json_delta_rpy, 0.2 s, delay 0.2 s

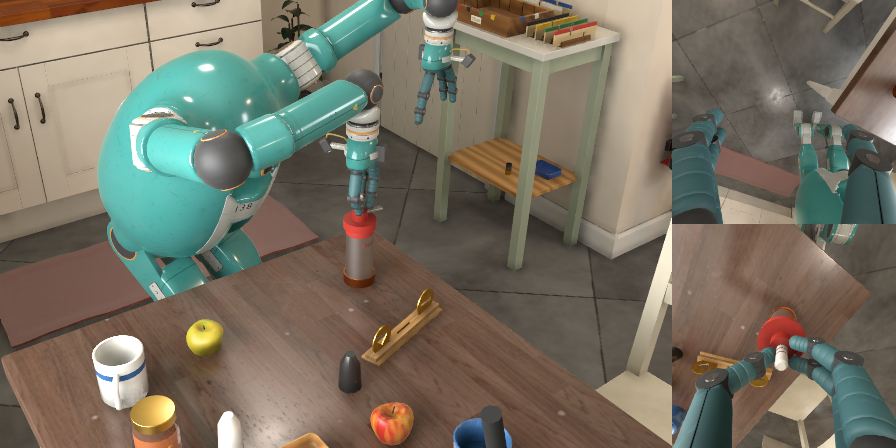R 464 -89 170, 0 0 -100, -23 97 0, 12, tips 0 -16 142, 12 14 146, -12 12 142. L 438 271 240, 0 0 -100, 0 -100 0, 126, tips 0 75 145, 12 -74 147, -12 -74 147. Base. Camera 1125 -1238 922, -46 73 -51, 85 53 0

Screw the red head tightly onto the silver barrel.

{"right": {"position": {"x": 0.1, "y": -0.3, "z": 0.0}, "rotation": {"roll": -0.4, "pitch": -0.3, "yaw": -7.8}, "grip": 0.00, "thumb": {"thumb_x": 0.0, "thumb_y": 3.1, "thumb_z": -0.8}, "index": {"index_x": 0.0, "index_y": -2.2, "index_z": -1.0}, "middle": {"middle_x": 0.0, "middle_y": -2.0, "middle_z": -0.8}}}
